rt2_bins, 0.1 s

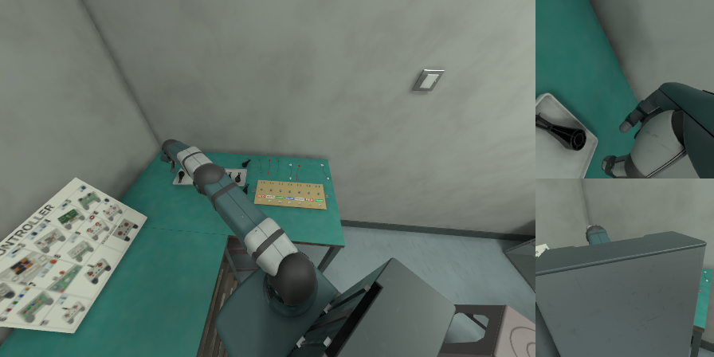R 882 41 94, 28 -38 -88, 81 59 0, 22, tips 15 21 124, 15 73 126, 7 43 74. Base. Head -40 47. Camera 1 122 750, 53 -44 -73, -64 -77 0

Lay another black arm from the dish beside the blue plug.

0 126 129 116 128 128 128 193 128 128 128 128 128 128 128 128 128 128 128 128 128 128
